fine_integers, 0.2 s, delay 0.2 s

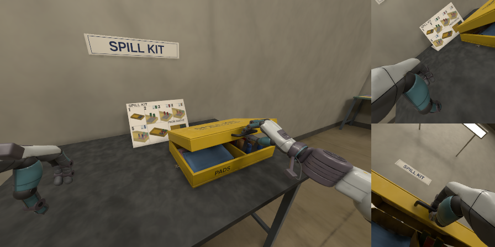R 610 -506 207, 88 1 -47, 47 0 88, 0, tips 23 53 152, 30 67 153, 6 65 152. L 620 166 183, 0 0 -100, -98 20 0, 62, tips 21 -17 153, 30 -99 154, 6 -99 154. Base. Head -25 22. Camera 263 -39 465, 84 -39 -38, -42 -91 0
61042,-50606,20747,15509,15702,9484,0,2255,5255,15159,3026,6670,15320,633,6512,15239,61979,16631,18293,-19879,24310,-13,6171,2101,-1700,15311,3000,-9905,15445,577,-9916,15433,0,0,0,-4365,3840

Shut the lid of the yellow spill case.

59111,-50667,15910,15397,15634,9617,0,2316,6491,14694,2962,5896,14960,633,6313,15139,61890,16628,18339,-19842,24311,-43,6160,2110,-1700,15298,2994,-9842,15444,582,-9904,15428,0,21,1,-4365,3845
